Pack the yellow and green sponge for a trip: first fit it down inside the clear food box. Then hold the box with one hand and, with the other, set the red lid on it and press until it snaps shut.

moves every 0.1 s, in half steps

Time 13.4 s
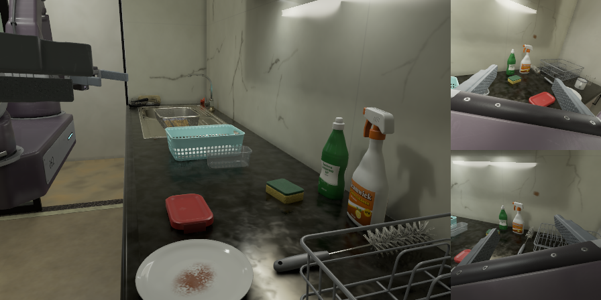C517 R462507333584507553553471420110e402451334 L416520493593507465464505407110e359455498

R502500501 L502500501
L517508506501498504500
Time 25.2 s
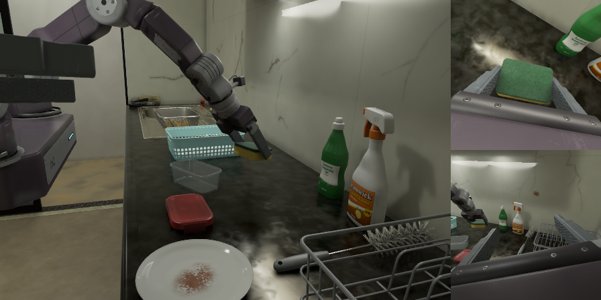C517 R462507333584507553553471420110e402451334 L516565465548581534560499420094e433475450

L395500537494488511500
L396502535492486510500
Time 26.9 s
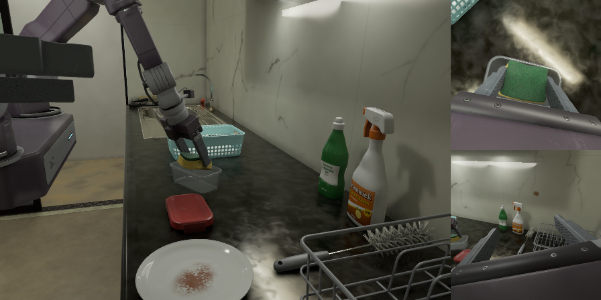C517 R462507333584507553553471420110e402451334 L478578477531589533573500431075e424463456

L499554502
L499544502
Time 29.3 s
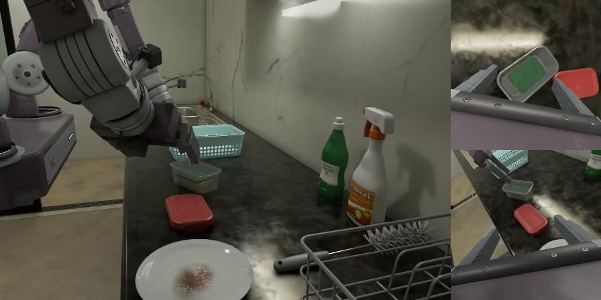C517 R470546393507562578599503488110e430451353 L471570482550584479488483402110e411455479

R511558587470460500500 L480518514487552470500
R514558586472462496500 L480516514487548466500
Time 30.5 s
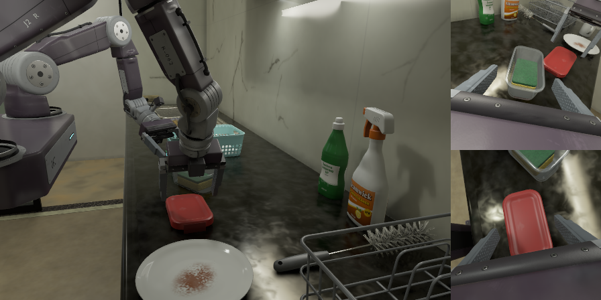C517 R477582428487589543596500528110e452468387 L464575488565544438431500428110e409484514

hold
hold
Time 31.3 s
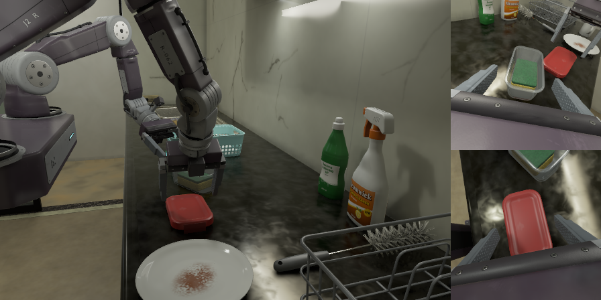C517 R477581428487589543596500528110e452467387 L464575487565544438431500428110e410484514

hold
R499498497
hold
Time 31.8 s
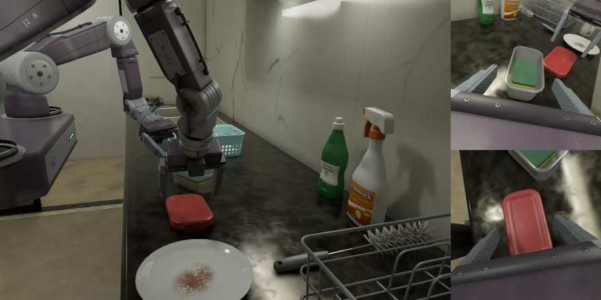C517 R477582428487589543596500528110e452468387 L464576487565544438431500428110e410485514

R495538509 L507556492
R495540509 L509560488
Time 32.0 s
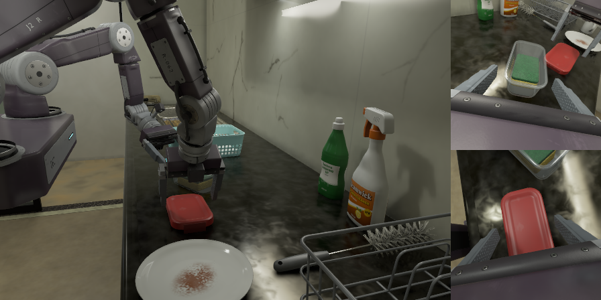C517 R476586429487589543596500528110e454471388 L465582486565544438431500428110e412491515

R495534507 L509554486
R497530503 L512544485
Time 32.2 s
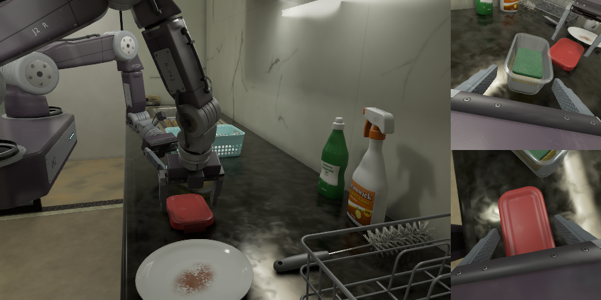C517 R476590430487589543596500528110e455473390 L466588485565543437431499428110e414496516

R497522501 L509528486
R498512499
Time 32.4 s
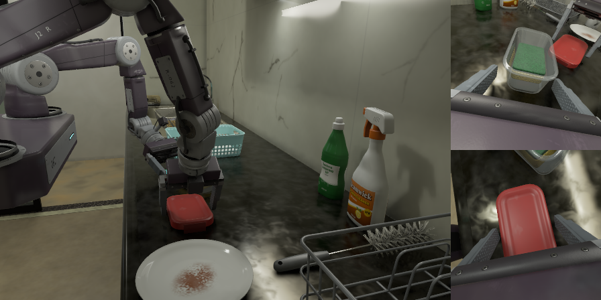C517 R476593430487589543596500528110e457475390 L468592484565544437431500428110e415499516

hold
L498498499
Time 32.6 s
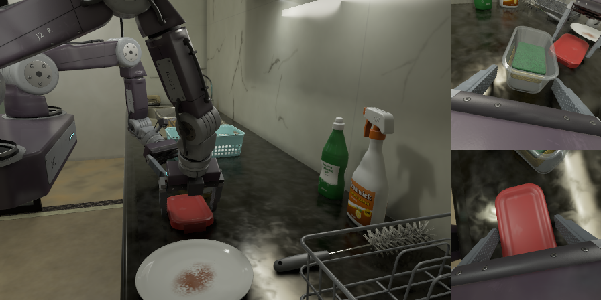C517 R476593430487589543596500528110e457476390 L468592483565544438431500428110e416500516

R498498499500500500484 L498498499500498500465
hold
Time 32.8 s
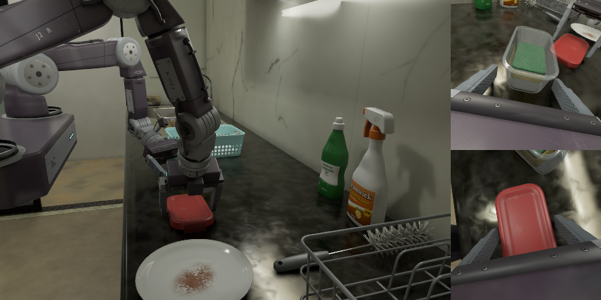C517 R476593430487589543596500528110e457476390 L468592484565544438431500428110e416500516

hold
hold
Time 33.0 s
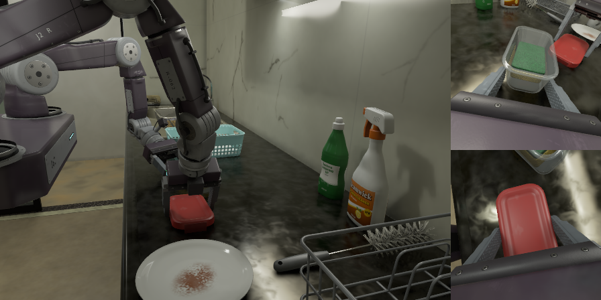C517 R476593430487589543596500528097e457476391 L468592484565544438431500427077e415500516

L499498497500502500497
R499498497500500500496
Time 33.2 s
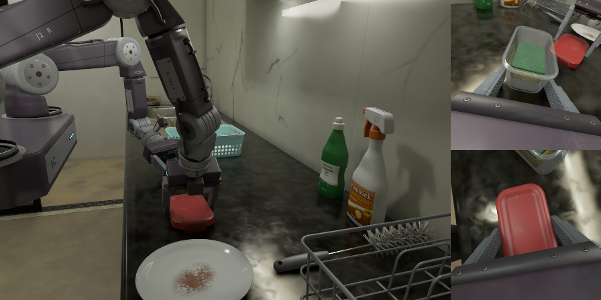C517 R476593430487589543596500528097e457476391 L468592484565544438431499428077e416500516

R499484497
R498458499500498500500
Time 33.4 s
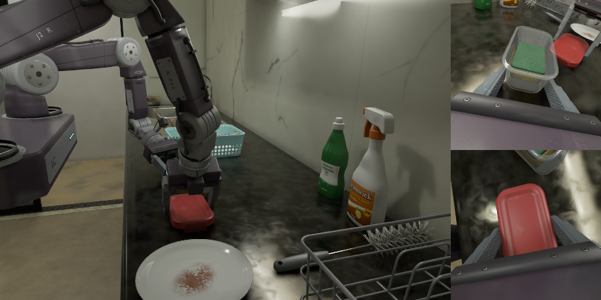C517 R476592430487589543596500528097e456475390 L468592484565544438431499428077e416500516

R497430508502492501500
R496410518502482501500
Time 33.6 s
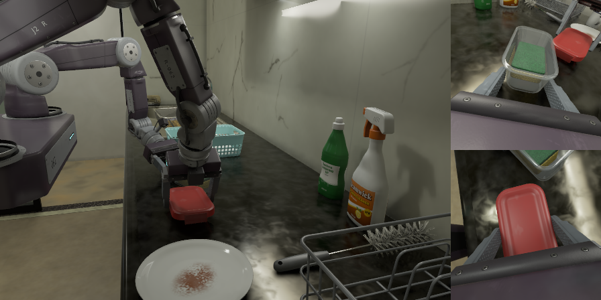C517 R476585431486589543595500530097e453470390 L468592484565544438431499428077e416500516

R495410537502474501500
R497426563503472503500
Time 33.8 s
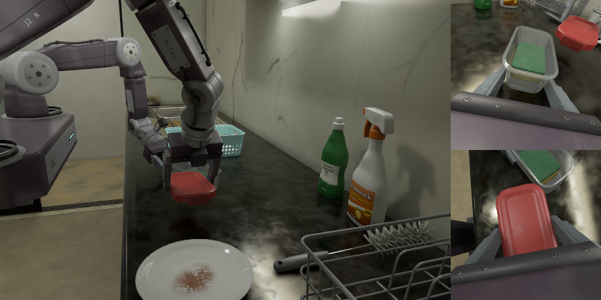C517 R476576434483589542592500538097e449466390 L468592483565544438431499428077e416500516

R499450585503470503500
R500476600503470503500
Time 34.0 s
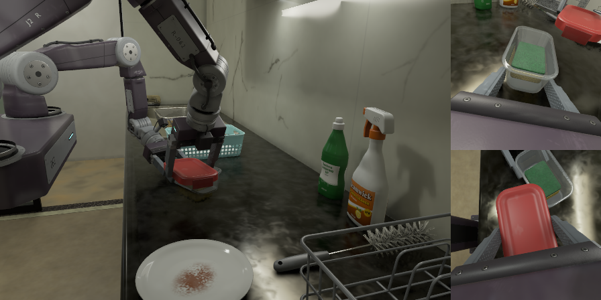C517 R476571440479589541589501545097e449467394 L468592483565544438431499428077e416500516

R500492606506472502500
R499498608506474502500
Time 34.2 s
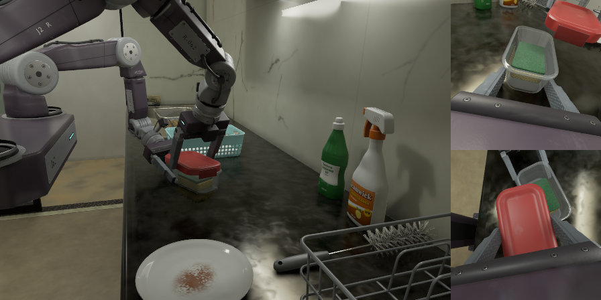C517 R476569454472588538582502557097e450473400 L468592484565544437431499428077e416500515

R500502600506474500500
R500512589506476500500
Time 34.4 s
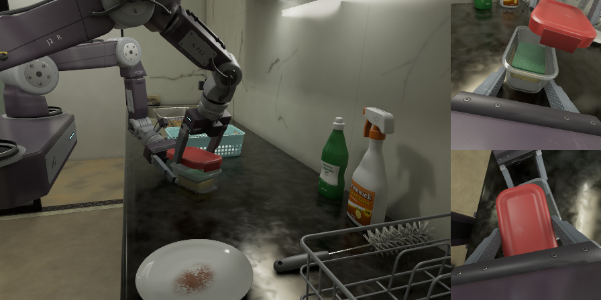C517 R476569465468588536576502565097e451481407 L468592484565544438431499428077e416500516

R499518568506482502500
R499522544504488501500
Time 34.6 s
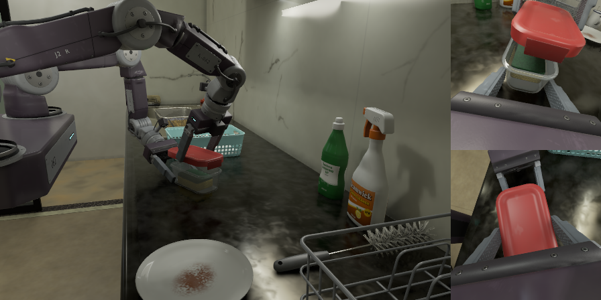C517 R476571472465587534571501570097e453490411 L468592484565544438431499428077e416500516

R498518523504494499500
hold
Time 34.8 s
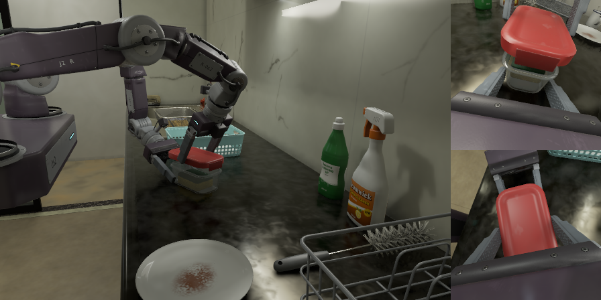C517 R476573475464587534569501572097e453496413 L468592484565544437431499428077e416500516

hold
hold
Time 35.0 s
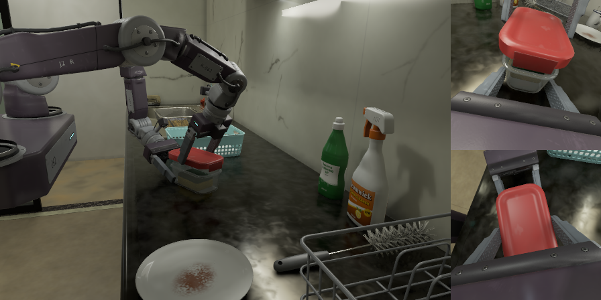C517 R476574476464587535569500572097e453495413 L468592484565544438431499428077e416500516

R494508498502500494500
R490518498504502489500
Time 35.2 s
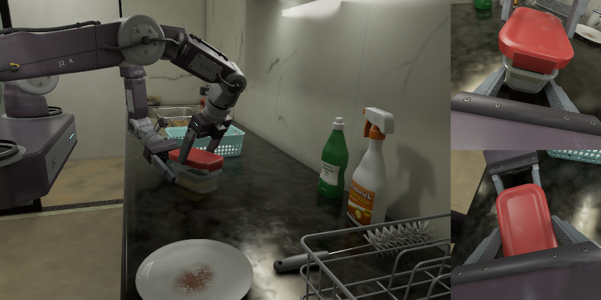C517 R476575476465587535569499572097e453494413 L468592484565544438431499428077e416500516

R491522497503502486500
R496518494502500490500
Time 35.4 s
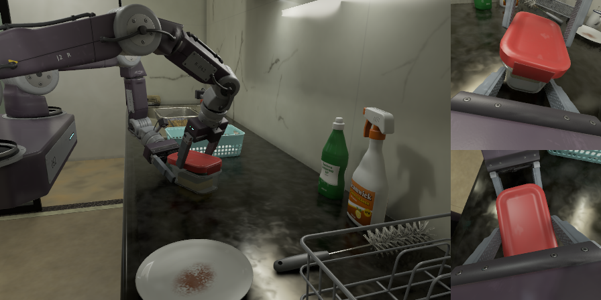C517 R475577476470588536570494571097e451490413 L468592484565544437431499428077e416500516

R499510496
R503506497
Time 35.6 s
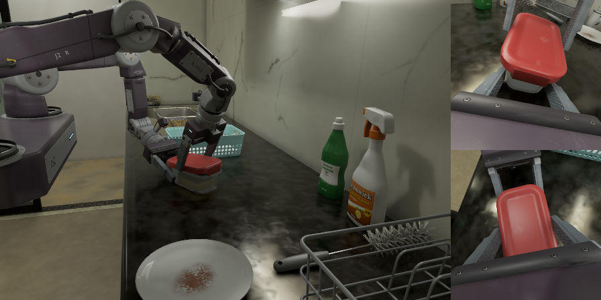C517 R475578476472589536569493572098e451489413 L468592484565544438431499428077e416500515

R507502498502500501500
R510500497
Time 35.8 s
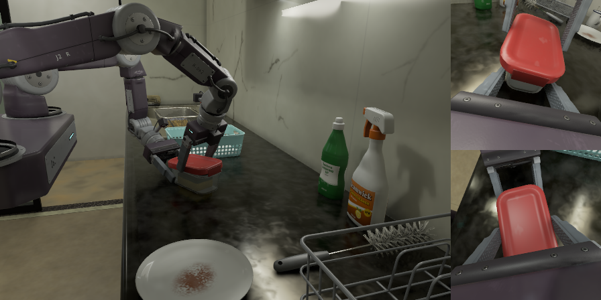C517 R476579476471588537569493572098e452491413 L468592484565544437431499428077e416500516

R507498498
R505500498499502502500
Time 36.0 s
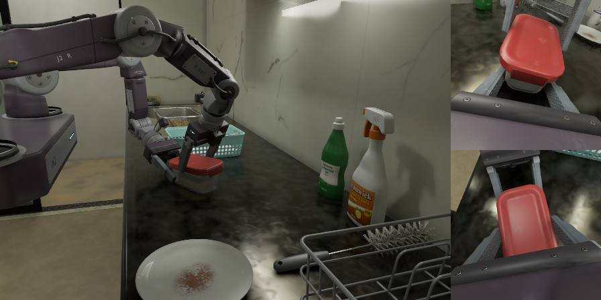C517 R476579476470588537569493572097e452492413 L468592484565544438431499428077e416500515

R504504499497502508500 L496498499
R503508497496502511500
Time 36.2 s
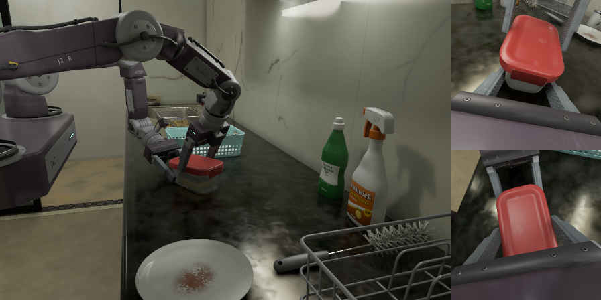C517 R476579476468588536570496572097e453495413 L468592484565544438431499427077e416500515

R501510498497500508500
R499510497499500504500
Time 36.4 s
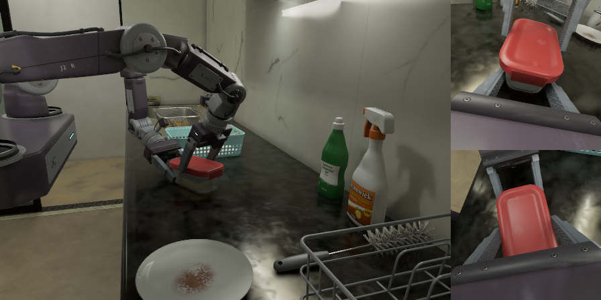C517 R476581476464587535570500572097e454499414 L468592484565544438431499428077e416500515

R497506497
hold
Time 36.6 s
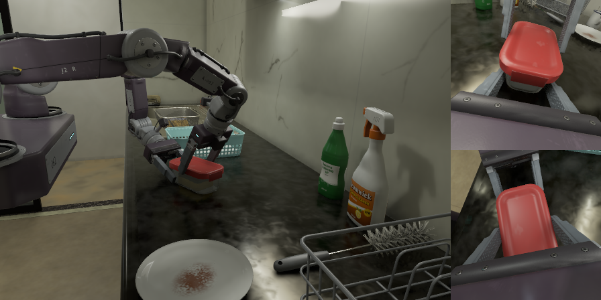C517 R476581476463586535570500572098e455501414 L468592484565544438431499428077e416500516

hold
hold
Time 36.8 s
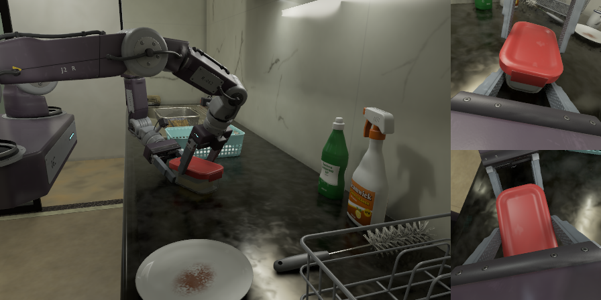C517 R476581476464586535570500572097e454500414 L468592484565544438431499428077e416500516

R499502497498500499510
hold
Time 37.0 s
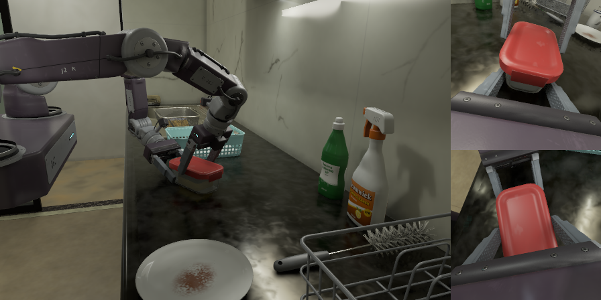C517 R476582476463586535570500572107e455501414 L468592484565544438431499428077e416500515

hold
R497498497 L499498497
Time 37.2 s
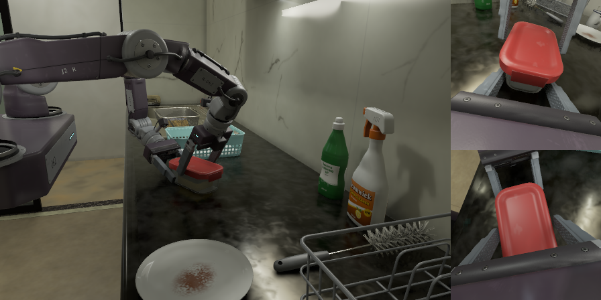C517 R476582476464586535570501572107e455501414 L468592484565544437431499428077e416500516

R496488499
R495474502
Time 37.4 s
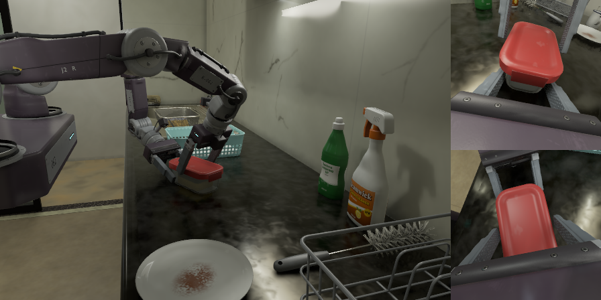C517 R476581476464586535570501572107e454500414 L468592484565544438431499428077e416500516

R492466505
R492466505
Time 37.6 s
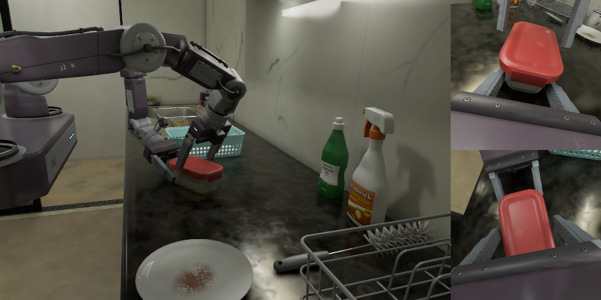C517 R475577477464587535570500572107e454498414 L468592484565544438431499428077e416500516

R492476504
hold
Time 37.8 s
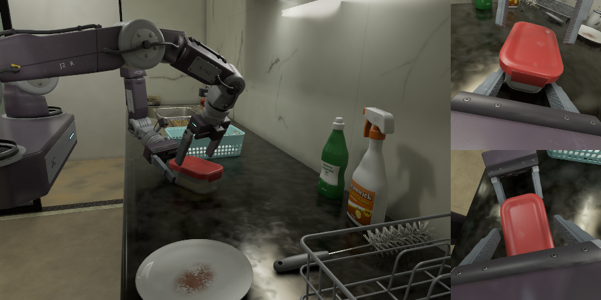C517 R475575478464587535570500572107e453497414 L468592484565544438431499428077e416500515

R499496497
R499498496500500500460
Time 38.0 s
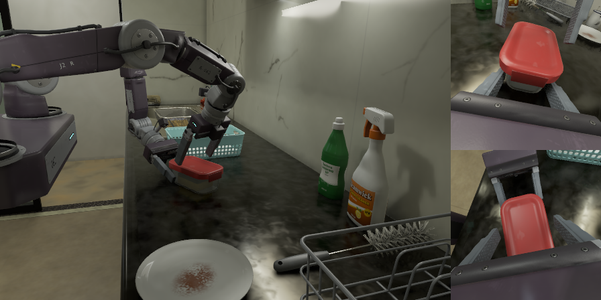C517 R475575478464587535570501572107e453497414 L468592484565544438431499428077e416500515

R499498496500500500460
R499498497501500498460
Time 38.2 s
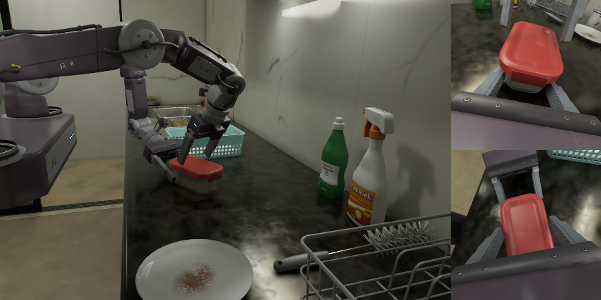C517 R475575477464587534570501572077e453497414 L468592484565544438431499428077e416500516

R499498497501500498460
R497498497500500500471
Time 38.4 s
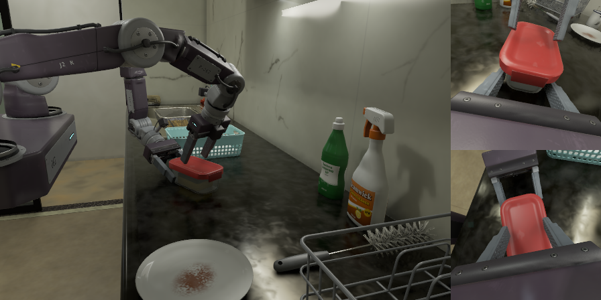C517 R475575477464587535570500572067e453496414 L468592484565544438431499428077e416500515

hold
hold
